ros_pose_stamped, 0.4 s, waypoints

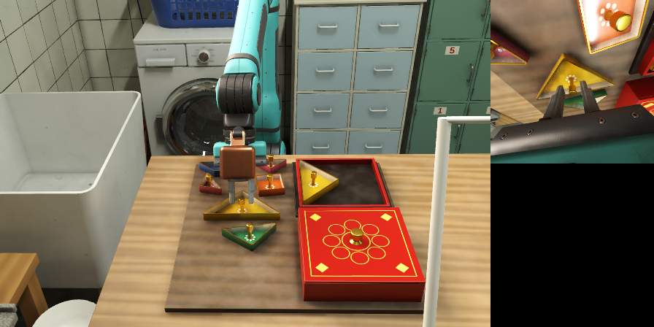R 595 37 49, 38 7 -92, -17 99 0, 29. Camera 1447 227 705, -82 -17 -54, -18 98 -3
pose: {position: {x: 0.5952, y: 0.0374, z: 0.0494}, orientation: {x: -0.083, y: 0.976, z: 0.019, w: 0.198}}
gripper: {position: 0.0292}

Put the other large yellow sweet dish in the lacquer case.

pose: {position: {x: 0.5950, y: 0.0377, z: 0.0541}, orientation: {x: -0.083, y: 0.976, z: 0.019, w: 0.198}}
gripper: {position: 0.0000}
